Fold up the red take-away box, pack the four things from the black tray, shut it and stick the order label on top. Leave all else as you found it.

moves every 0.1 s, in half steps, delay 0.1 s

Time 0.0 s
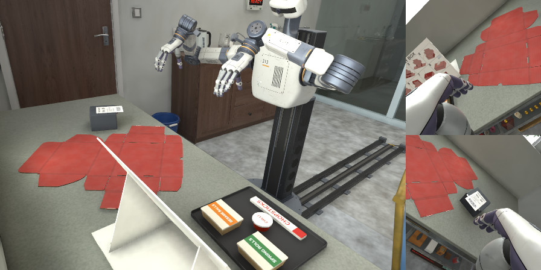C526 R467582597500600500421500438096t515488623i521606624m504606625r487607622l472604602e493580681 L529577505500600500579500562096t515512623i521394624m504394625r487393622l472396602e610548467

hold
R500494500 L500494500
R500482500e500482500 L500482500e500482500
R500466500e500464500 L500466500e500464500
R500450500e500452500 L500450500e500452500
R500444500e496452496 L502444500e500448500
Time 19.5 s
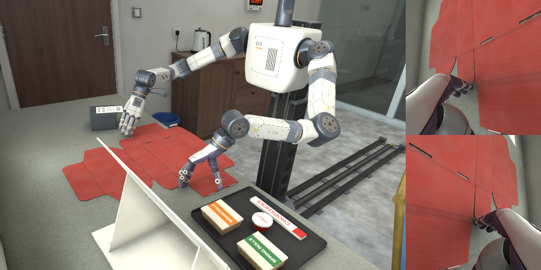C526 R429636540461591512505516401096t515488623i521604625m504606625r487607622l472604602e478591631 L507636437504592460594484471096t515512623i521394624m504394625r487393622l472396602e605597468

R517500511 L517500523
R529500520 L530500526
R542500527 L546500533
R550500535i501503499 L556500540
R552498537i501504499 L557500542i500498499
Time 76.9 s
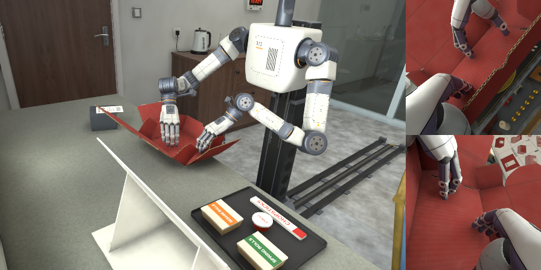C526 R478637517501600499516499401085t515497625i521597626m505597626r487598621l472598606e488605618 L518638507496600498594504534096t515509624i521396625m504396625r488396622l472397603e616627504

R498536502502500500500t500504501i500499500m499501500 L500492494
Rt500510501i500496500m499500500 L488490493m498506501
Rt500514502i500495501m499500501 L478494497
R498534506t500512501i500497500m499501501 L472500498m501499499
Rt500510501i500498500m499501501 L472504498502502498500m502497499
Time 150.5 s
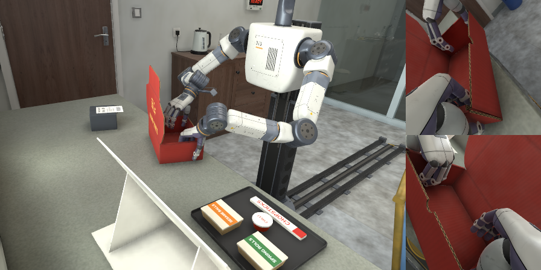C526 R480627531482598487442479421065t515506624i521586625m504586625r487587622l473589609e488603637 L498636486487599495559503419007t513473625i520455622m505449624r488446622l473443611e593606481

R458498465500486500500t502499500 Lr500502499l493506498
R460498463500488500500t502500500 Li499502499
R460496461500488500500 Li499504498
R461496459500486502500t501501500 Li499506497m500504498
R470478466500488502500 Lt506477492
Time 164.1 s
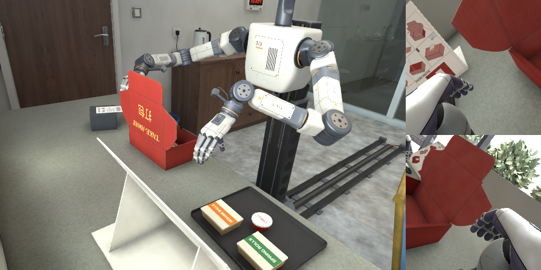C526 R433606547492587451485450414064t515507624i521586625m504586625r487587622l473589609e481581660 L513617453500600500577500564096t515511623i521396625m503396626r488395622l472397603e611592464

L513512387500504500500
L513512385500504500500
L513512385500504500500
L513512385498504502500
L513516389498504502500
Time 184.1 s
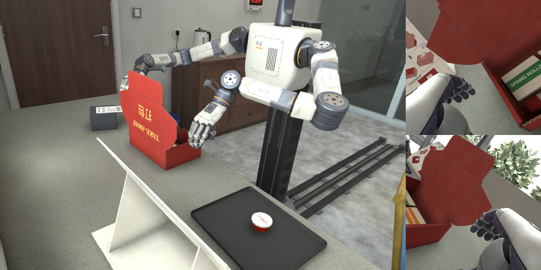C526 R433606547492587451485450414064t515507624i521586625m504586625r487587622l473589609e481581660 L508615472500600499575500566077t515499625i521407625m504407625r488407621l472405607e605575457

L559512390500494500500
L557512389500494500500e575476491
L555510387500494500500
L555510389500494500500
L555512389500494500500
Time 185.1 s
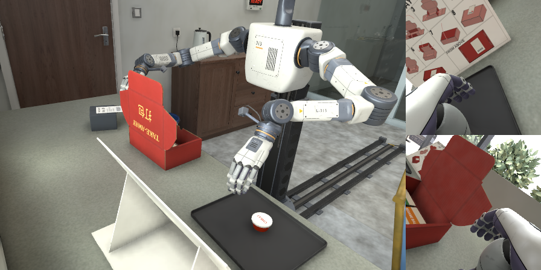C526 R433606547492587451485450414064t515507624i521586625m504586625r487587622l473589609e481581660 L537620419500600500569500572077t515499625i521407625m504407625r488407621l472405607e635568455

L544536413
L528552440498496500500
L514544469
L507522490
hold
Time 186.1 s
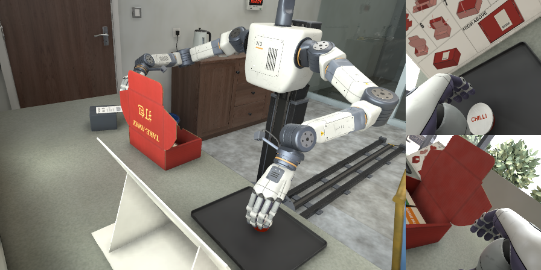C526 R433606547492587451485450414064t515507624i521586625m504586625r487587622l473589609e481581660 L546629400501600500567500574076t515499625i521408625m504407625r488407621l473405607e636569455

L500546498t500496500i500505500m500505500r500505500l500505501
L500536500t500496500i500505500m500505500r500505500l500507501
Lt500496500i500505500m500505500r500505500
Lt500496500i500505500m500505500r500505500l500505500
Lt500496500i500505500m500505500r500505500l500504500
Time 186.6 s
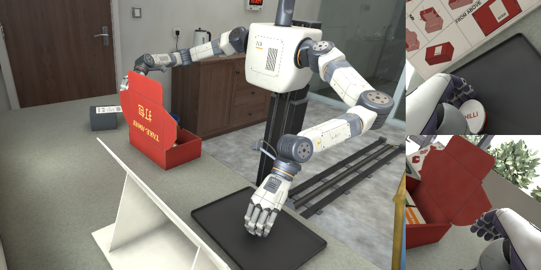C526 R433606547492587451485450414064t515507624i521586625m504586625r487587622l473589609e481581660 L546637400501600500567500574061t515492625i521416625m504416625r488417621l473415609e634572456

Lt500496500i500505500m500505500r500505500l500504500
Lt500496500i500505500m500505500r500505500l500504500
Lt500496500i500505500m500505500r500505500l500504500
Lt500496500i500505500m500505500r500505500l500504500
Lt500495500i500505500m500505500r500504500l500504500
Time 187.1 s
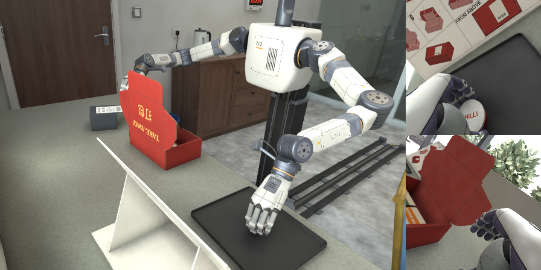C526 R433606547492587451485450414064t515507624i521586625m504586625r487587622l473589609e481581660 L546637400501600500567500574048t515487625i521424625m504423625r488424621l473421609e634572456

Lt500495500i500505500m500505500r500504500l500504500
Lt500501500i500505500m500499500r500504500l500504500
Lt500499500i500501500m500501500r500505500l500506500
Lt500494499i500502499m500502499
Lt500487498i500503499m500504499
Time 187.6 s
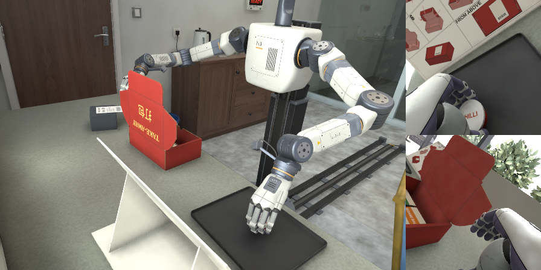C526 R433606547492587451485450414064t515507624i521586625m504586625r487587622l473589609e481581660 L546637400501600500567500574044t515486625i521429626m504425626r488431621l473428609e634572456

Lt500486498i500505499r500501500
hold
Li500506499m501505499r500502499l500501500
L500480502
L498444506
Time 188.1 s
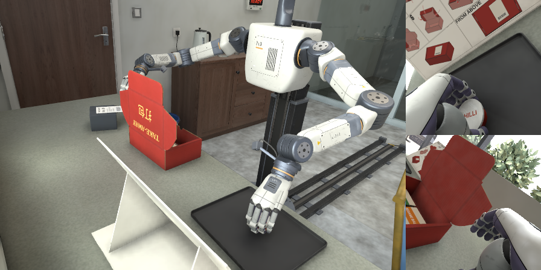C526 R433606547492587451485450414064t515507624i521586625m504586625r487587622l473589609e481581660 L546637400501600500567500574040t516482624i521429625m504426625r488432622l473431609e634572456

L486422529500502500500m500505499
L470432564500504500500
L458456595500506500500e506488498
L453470607500506500500e496492498
L451476611500506500500
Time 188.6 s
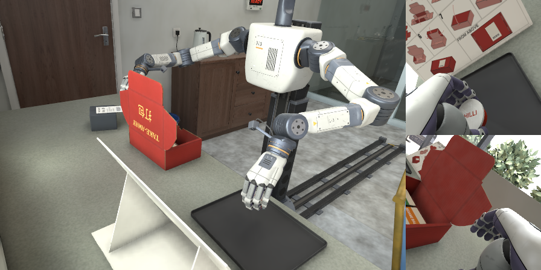C526 R433606547492587451485450414064t515507624i521586625m504586625r487587622l473589609e481581660 L541624411501600499568500573039t516482624i521429625m504427625r488432621l473431609e636568455

L451480613502506500500
L451480613502506500500
L451480611500506500500
L451478611500508500500
L451478611e446506497
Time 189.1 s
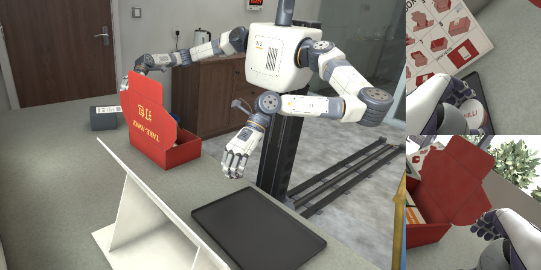C526 R433606547492587451485450414064t515507624i521586625m504586625r487587622l473589609e481581660 L529618438500600499572500570039t516482624i521429625m504427625r488432621l473431609e631569455

L447480611502506500500e434510500
L441484608500506500500e424514503
L433490604
L425494599
L422498597
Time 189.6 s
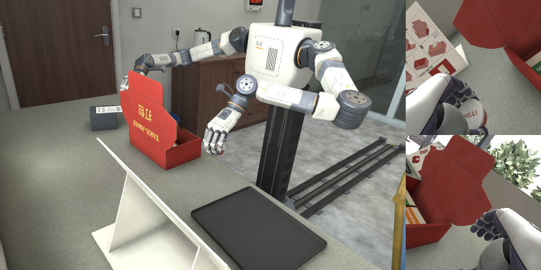C526 R433606547492587451485451414064t515507624i521586625m504586625r487587622l473589609e481581660 L516614464500600499575500566039t516482624i521429625m504427625r488432621l473431609e614573455

L420500595e390514531
L418500593
L416500593
L411502576
L399506548
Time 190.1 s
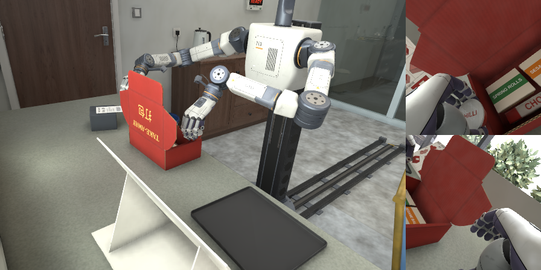C526 R433606547492587451485451414064t515507624i521586625m504586625r487587622l473589609e481581660 L496614487500600500575500566039t516482624i521430625m504427625r488432621l473431609e588577464

L403526516
L424560497e453512539
L455578489e478520527
L481572491
L496548496
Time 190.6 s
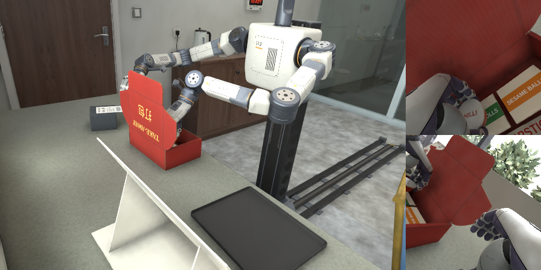C526 R433606547492587451485451414064t515507624i521586625m504586625r487587622l473589609e481581660 L476623492501600499575500566039t516482624i521430625m504427625r488432621l473431609e571579475

L502524498
L502506498
hold
hold
R495494492501504492500 L500502500t500492499i499505499m500504499r500501500
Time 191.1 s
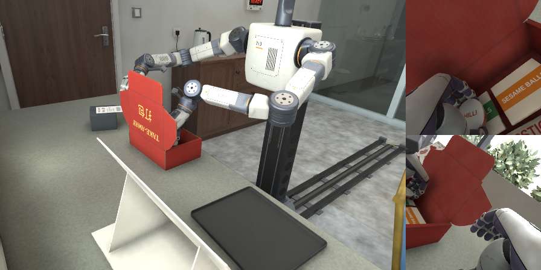C526 R433606547492587451485450414064t515507624i521586625m504586625r487587622l473589609e481581660 L476629492500600499575500566039t516482624i521430625m504427625r488432621l473431609e572582476

R491488485501508484500 Lt500497500i500502500m500501500
R487484479503512480500 Lt500501500i500499500m500499500r500499500l500499500
R487486479503512478500 L500498498t500503500i500497500m500497500r500497500l500496500
R487486479503512478500 L500496498t500505500i500495500m500495500r500494500l500494500
R487486479503512478500 L502488500t500512500i500484500m500487500r500482500l500482500
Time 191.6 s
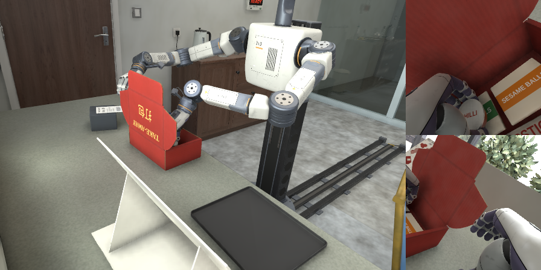C526 R431604543500588453474454415064t515507624i521586625m504586625r487587622l473589609e478580656 L476630492500600499575500566043t515484624i521428625m504425626r488431621l473430609e572582476

R489484479503512478500 L510456505t500510500i500487500m500490500r500486500l500484500
R487484479503512478500 L522422507t500504500r500489500
R487484479503512478500 L551418511502500500500r500496500l500496499e530472464
R489486479503512478500 L582438507506500502500e557484454
R489484479503514478500 L594458476511500509500e592496442
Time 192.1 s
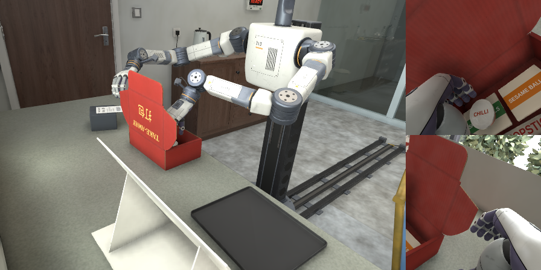C526 R428600538512588455458463417064t515507624i521586625m504586625r487587622l473589609e475578649 L480618493500600500575500566065t515493624i521414625m504414626r488414621l473412609e574578472

R489484479503514478500 L588466442517500515500e618500440
R487486479503512478500 L580472417523500518500e634496443
R487486479503512478500 L576474409525500520500
R487486479503512478500 L570474404525500522500
R487486481503512480500 L562470406525500522500
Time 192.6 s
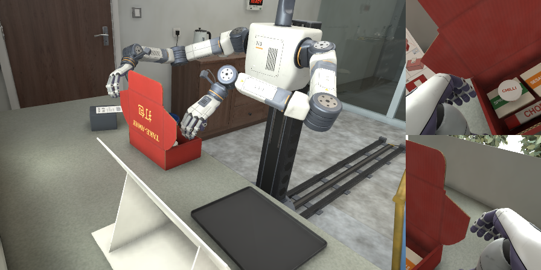C526 R426597533524586455443475422064t515507624i521586625m504586625r487587622l473589609e472576642 L500609480488598514575500566064t515493624i521414625m504414626r488413622l473411609e601577459

R487486479503512480500 L530462406527500522500
R487488481505512478500 L494456407527500524500
R485488479503512478500 L453454417527500524500
R485488479503512478500 L431454427525498522500
R487488479503512478500 L416452436523498520500e436492502
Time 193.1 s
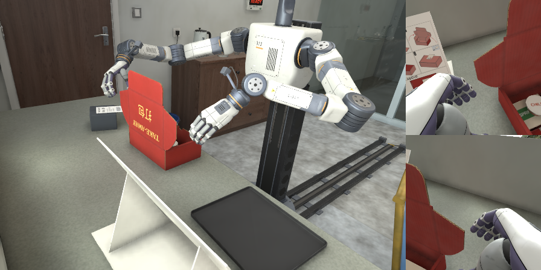C526 R423593529534583455432489427064t515507624i521586625m504586625r487587622l473589609e470573634 L504599459470589534575500566064t515493624i521414625m504414626r488413622l473411609e619574456

R487486483503512480500 L422454443519498519500
R493490490503508486500 L448468461511498513500
hold
hold
hold
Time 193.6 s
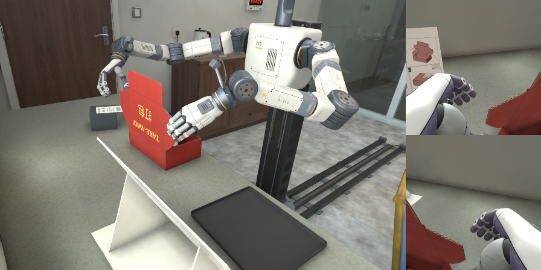C526 R421591525542578454426500433064t515507624i521586625m504586625r487587622l473589609e469571627 L489590448459579545575500567064t515493624i521414625m504414626r488413622l473411609e607573456

R500500500
R500502500 L502502502 B501500500
R506502504 L506502504 B504500500
R511500511 L511500509 B508500500
R515500513 L515500513 B510500500
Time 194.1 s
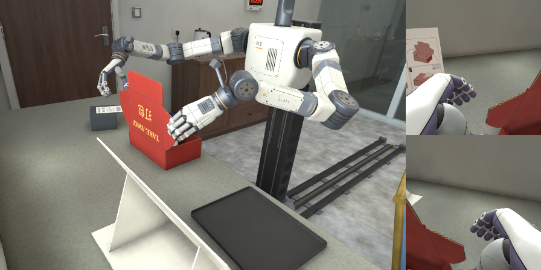C526 R422590525542579454426500433064t515507624i521586625m504586625r487587622l473589609e468571627 L489590448459579545574501567064t515493624i521414625m504414626r488413622l473411609e607573456

R515502511 L515502513 B510500500
R513502511 L513502511 B508500500
R510498507 L510500507 B505500500
hold
hold
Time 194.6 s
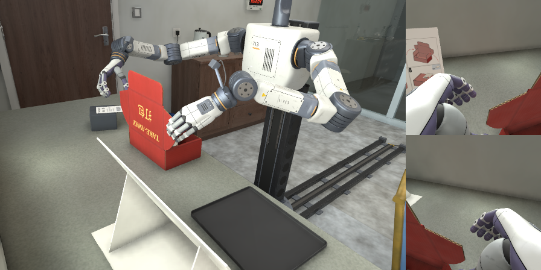C526 R421591525542579454426500433064t515507624i521586625m504586625r487587622l473589609e465572629 L489591448459579545574501567064t515493624i521414625m504414626r488413622l473411609e607574453

hold
hold
hold
R509504489t500505500i500494500m500495500r500495500l500495500 L489504511t500494500i500505500m500505500r500505500l500506500
R518508477 L478508525500498500500
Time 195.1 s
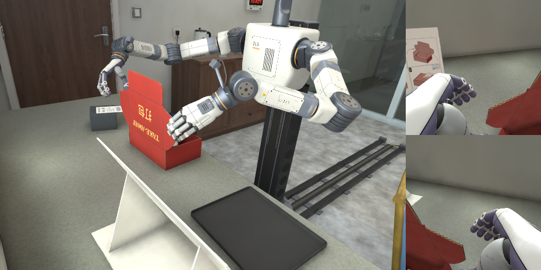C526 R421590525542579454426500433064t515507624i521586625m504586625r487586622l473588609e466572629 L489591448459579545574501567064t515493624i521414625m504414626r488413622l473411609e607574453

R524510469500502500500t500505500i500494500m500495500r500495500l499495500 L472510534i500505500m500505500r500505500l500506500
R524510471t500504500i500495500m500495500r500495500l499496500 L472510532502498502500t500496500i500505500m500505500r500505500l499505500
R524510471500502502500t500504500i500495500m500495500r500495500l500495500 L472510532t500496500i500505500m500505500r500505500l499506500
R524510473t500504500i500495500m500495500r500495500l500495500 L474510530i500505500m500506500r500505500l500506500
R515506481t499504500i500495500m500495500r500495500l500495500 L483506521500498500500t499496500i500505500m500506500r500505500l500506500
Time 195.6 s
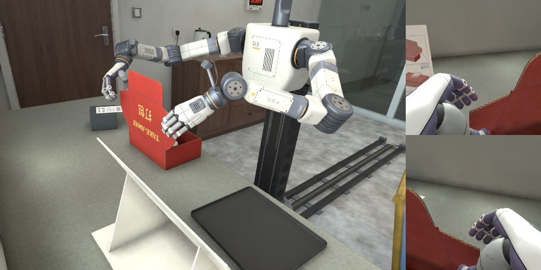C526 R427593518541579454425499434048t516514624i521577625m504578625r487578622l473580609e466573627 L482593456458579545573501568048t516485624i521422625m504422626r488422622l472422609e602576454

Rt499504500i500495500m500495500r500495500l500495500 Lt499496500i500505500m500506500r500505500l500506500
Rt500504500i500496500m500495500r500495500l500495500 Lt500496500i500505500m500506500r500505500l500506500
Rt500504500i500496500m500495500r500495500l500495500 Lt500496500i500505500m500506500r500505500l500505500
Rt500505500i500496500m500495500r500495500l500495500 Lt500496500i500505500m500506500r500505500l500505500
Rt500505500i500496500m500495500r500495500l500495500 Lt500496500i500505500m500506500r500505500l500505500
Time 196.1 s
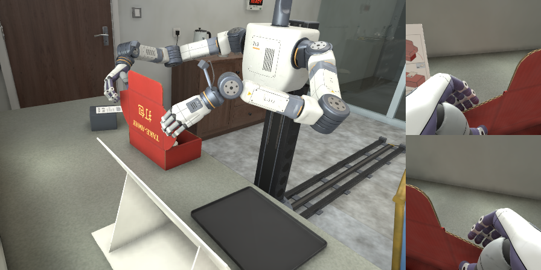C526 R428593516540579454425499434036t515519624i521570625m504570625r487571622l472572609e466574626 L481593457457579545573501569034t515480624i521430625m504431626r488429622l472430609e600577455

Rt500505500i500496500m500495500r500495500l500495500 Lt500495500i500505500m500506500r500505500l500505500
Rt500505500i500496500m500495500r500495500l500495500 Lt500495500i500505500m500506500r500505500l500505500
Rt500505500i500496500m500495500r500495500l500495500 Lt500495500i500505500m500506500r500505500l500505500
Rt500505500i500496500m500495500r500494500l500495500 Lt500495500i500505500m500506500r500505500l500505500
Rt500505500i500496500m500495500r500494500l500495500 Lt500495500i500505500m500506500r500505500l500505500
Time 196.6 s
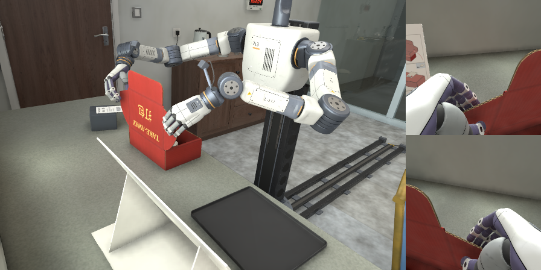C526 R428593516540579454425499434021t515527625i521564625m504563625r487563622l472564609e466574626 L481593457457579545573501569019t515473624i521437625m504440626r488437622l472438609e600577455

Rt500505500i500496500m500495500r500494500l500495500 Lt500495500i500505500m500506500r500505500l500505500
Rt500505500i500496500m500495500r500494500l500495500 Lt500495500i500506500m500506500r500505500l500505500
Rt500505500i500495500m500495500r500494500l500495500 Lt500495500i500506500m500505499r500505500l500505500
Rt500505500i500495500m500495500r500494500l500494500 Lt500495500i500506500m500501499r500505500
Rt500506500i500495500m500495500 Lt500495500i500505500r500505500
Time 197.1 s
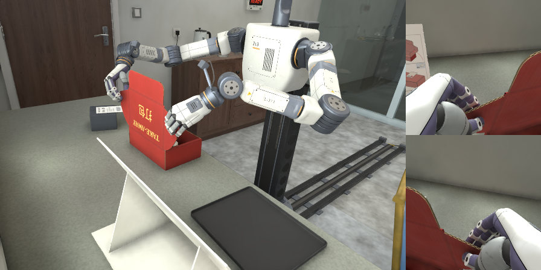C526 R428593516540579454425499434008t515534625i521557625m504555625r487554622l472557609e466574626 L481593457457579545573501569004t515466625i521445626m504448626r488445622l472446609e600577455

Rt500500499i500495500m500496500 Lt500494500
R500500500500502500500t500502499m500499500l500498500 L500500500500498500500t500497499r500504500l500502500
R506502502500514500500t500507498i500498499m500499499r500498499l500497500 L504500504500488500500t500494498i500505498m500503499r500502499l500504500
R510502507500528500500t501513497i499497498m500498499r500497499 L507502510500474500500t501489496i499508497m500504499r500503499l500504500
R515500509500536500500t501516495i499496497m500497498 L509500513500466500500t501485494i499509496m501504498r501503499
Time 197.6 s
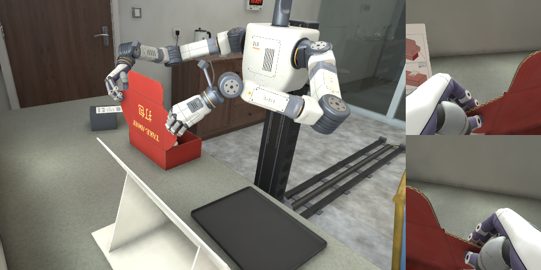C526 R428593516538579452422499438000t515536624i521552625m504552625r487551622l472551609e466574627 L481593458455579542569501572000t515463625i521449626m504448625r487448622l472449609e601577455

R515500509500538500500 L509500515500462500500
R516502507500538500500i500495498m500495498r501495498 L507500514500462500500t502485495m501504498
R516502507500540498500 L507500514500462500500r500504498e490508505
R516502507498540498500 L507500516502464500500
R518502505498538498500e502506500 L505500520502464500500
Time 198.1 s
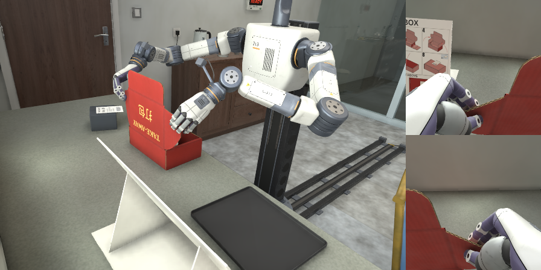C526 R431593518520579442406499465000t515538624i521552624m503552625r487552623l472550609e467574633 L483593460444579526544501590000t515462624i521450625m505448625r487447623l472451609e601580456

R520502503500538498500 L505502520502464500500
R520502501500538498500 L503500522500462500500
R522502499500540498500 L503500522500462500500
R520502499500538498500 L501500522500464500500
R514502499500524500500 L499500514502476500500
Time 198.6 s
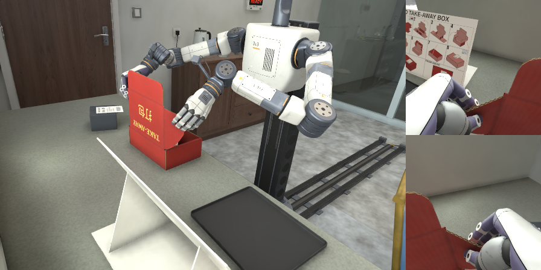C526 R435593519501579438400499497000t515538624i521552624m503551625r487551622l472550609e467577631 L484593464439579509515501599000t515462624i521449625m505448625r487448622l472451609e594583459

R508502499500510500500
hold
L498500502500500500500
R500502498500500498500 Lt503485495r501505498
hold
R508500497500502498500t501507498i500497499m501498499r501498499 L497502510500498500500t501493498i500504499m500502499r501503499
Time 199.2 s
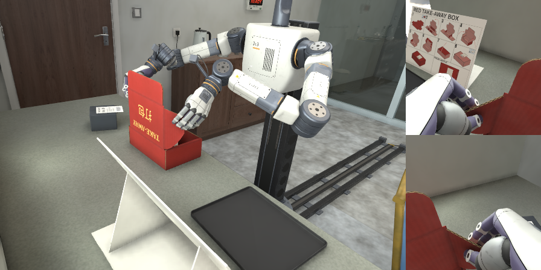C526 R436593519496578438400499504000t515538624i521552625m503551625r487550622l472550609e468578629 L484593464438578504508501600000t515462624i521449625m505448625r487448622l472451609e590584461

R520502493500506500500t500501500i500501500m500500501r500500501 L495502522500494500500t499500500i500501500m500500501r500499500
R531502486500508500500t500498500i500502500m500502500r500502500l500502500 L490502533500492500500t500502500i500498500m500498500r500497500l500498500
R533502480500508500500t500495500i500503500m499504500r500505500l500505500 L483502539502494500500t500505500i500496500m500496500r500495500l499496500e465500516
R532502474500506498500t500494500i500503499m500505499r500506499l500505500 L480500537502496500500t500507500i500491500m500492500r500492500l499488501
R530500474500504498500t500497500m500503499r500504500l500504500 L478500533500496500500t500503500i500490499m500493499r500493500l499487501
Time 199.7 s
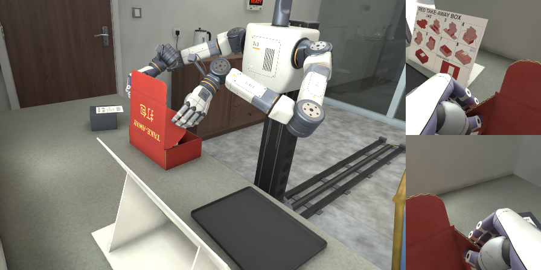C526 R440593518493578438400499509004t515537624i521556625m503554626r487552622l472552609e468580625 L483594469438578501503501600004t515464624i521445626m505445626r487446622l472449609e586585463

R533508484498502502500r500502500 L490508533498498502500i500495498m500494499l501490500
R538518506493502508500l500501500e505514514 L512520537493498508500i500500499m500499499r501498499l501496499
R542532525489500513500i500499500 L530532538489500513500t502499500i500503500l502497499
R544540533487500515500i500498500r500498499 L538540539487500515500t502494499i500501500m500501500r501503499l501501499
R542546533487498513500m500497499r500497499 L538546537487500515500t502488497i500502499m500502499r500502499e538534504
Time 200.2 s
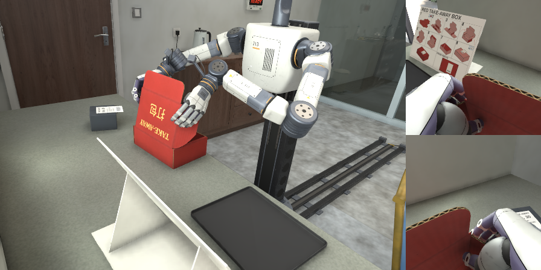C526 R448596517488575435401495512011t515534624i521559625m503559626r487558623l472557609e469582625 L483596476434575497501505600015t514468625i521438625m505438625r488435622l472434609e584588465

R536550528485498513500r500497499 L534552532489500515500t502484495i499504498m500503499r500503499l499501500e536532506
R532554528487500513500i500498500m500497499r500497499 L532558528489500515500t502487496m500505498r500504499
R528558526487500515500 L531562524489500513500m500506498r500504499l499502500
R525560524487500515500m500496499r501497499 L527568522489500513500i500501500m500508497r500504499l500501500
R519566519487500513500e528532536 L521574519489500513500t501497499
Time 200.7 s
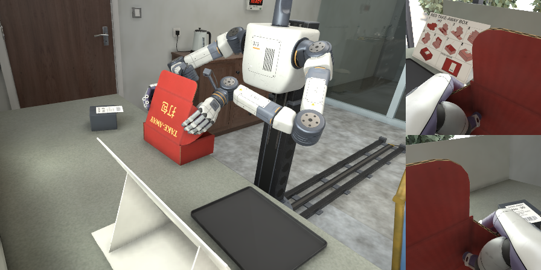C526 R455606524479566427402483513009t515534624i521557625m503559626r486557622l472556609e475591636 L492605483425565488499517599003t515457622i520441624m505436625r488436622l472435609e593595466

R517562513489498509500i499499499m501495499 L513568519491502511500t501497499m500503499r500501500l500501500
Rm501494498r500497499 L501560518t500499500r500501500
R508538495i499492497r500497499 Lt499513504i500505500m499503500l500502500
Ri499490497m501492497 Li500507499m499505499r500502500l500501500
Ri500489497 Li500509498m499506499
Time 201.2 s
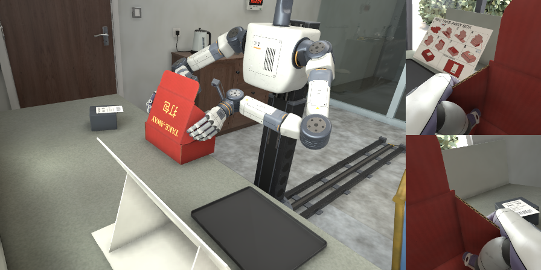C526 R457613529475558423404477514013t515534624i521564626m503560627r487556622l472556609e478594643 L496610484420559485499523597005t516455621i521433626m504435626r487438622l472436609e600599467

R507516488502500498500t500497500i500492497m501499497r500506500l500506500 L487534509t500508501i499508498m500504499r500499500l500497500
R502502496507500492500i500493497r500507500 L494518504502502498500i499509497m500504498e498498500
R498488506513500485500m501500497r501508500l500507500 L500500494505504492500r500498500e503486490
R493474512519500479500l501505500 L503490482511506485500i499510497
R495464518524500475500m500502500 L508474474518510477500i499509498
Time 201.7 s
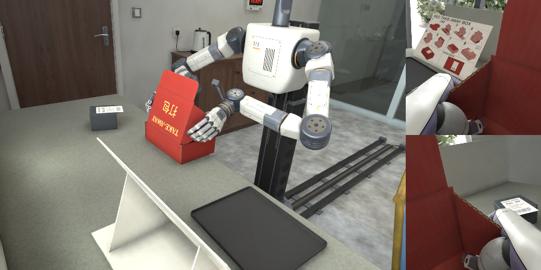C526 R457613529476561424403480514015t515531624i521562625m504560624r487562621l472562609e478593643 L496612484422561487501521598018t515469624i521435626m503438625r487437622l472434609e600598466

R493458520523494479500m500503502 L512468471520516475500m501498501
R487456517519488485500i500501500l500501500 L512460471515520479500i500502499e527444462
R483456513511484491500i500504501 L510456475509522487500i501497501
R485454511506484494500i500505502 L507452478505520492500i501494501m500499500
R491454511504486498500 L509452487502516494500
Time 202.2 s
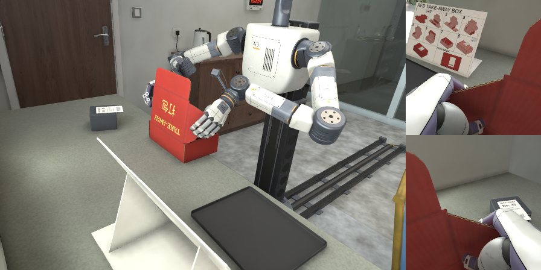C526 R455604533491574434400493506015t515531624i521559623m504563625r488564621l473566609e473583645 L499604478433574505516507598015t515470624i521443624m504437625r487436622l472434609e605587459

R495454508502488500500i500502501e491464515 L507452492500512496500i500497501
R498470504 L504470496
L500486498
hold
hold
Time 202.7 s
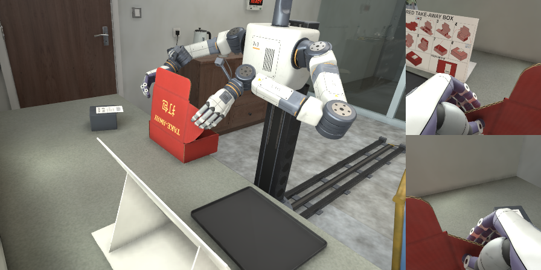C526 R454595535497576435400494498017t515531624i521563625m504563625r488564621l473566609e471576648 L500595476436576512525506597018t515470624i521437626m504437625r487436622l472434609e608581456

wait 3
L500502500
hold
L500502500
hold
hold
R496502532t500494500i500506500m500506500r500506500l500506500 L531504490t500506500i500494500m500494500r500494500l500494500
R492504566 L562506478500502500500
